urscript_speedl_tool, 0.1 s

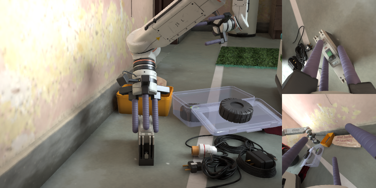R 285 192 1546, -82 7 -56, -57 -18 80, 116. L 11 363 827, 2 83 -56, -88 28 39, 47. Camera 444, 0 31 95, 100 1 0

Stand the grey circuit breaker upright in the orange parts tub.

speedl(in_tool([0.000, -0.001, 0.004, 0.00, 0.00, 0.00]), a=5) # right
rq_move(0) # right
speedl(in_tool([0.039, -0.024, -0.085, -0.10, 0.05, 0.15]), a=5) # left
rq_move(173) # left
